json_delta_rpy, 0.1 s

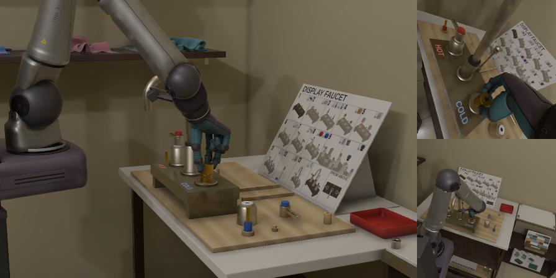R 400 -175 125, 0 0 -100, 91 41 0, 27, tips 15 25 124, 24 67 125, 7 68 126, -10 40 60, -21 39 54. Base. Camera -380 -1370 479, 54 82 -20, 84 -55 0

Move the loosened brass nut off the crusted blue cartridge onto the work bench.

{"arm": {"position": {"x": 0.6, "y": 0.6, "z": 7.1}, "grip": 0.13, "thumb": {"thumb_x": 0.0, "thumb_y": 1.0, "thumb_z": 0.0}, "little": {"little_x": -0.3, "little_y": 1.0, "little_z": -0.6}}}
